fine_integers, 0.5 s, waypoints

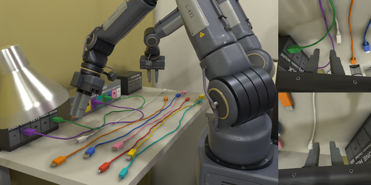R 519 -373 77, 13 -39 -91, 95 31 0, 21. L 522 187 76, 16 39 -91, -92 38 0, 21. Base. Camera -4 818 345, 43 -87 -25, -89 -45 0
51875,-37258,7666,16299,22417,-3490,2104,52222,18686,7611,-15361,23016,3390,2106,0,0,0

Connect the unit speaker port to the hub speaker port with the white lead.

49255,-45514,4608,20695,19025,-4590,2104,49422,19008,4761,-19330,20151,4392,2106,-5,-4,0
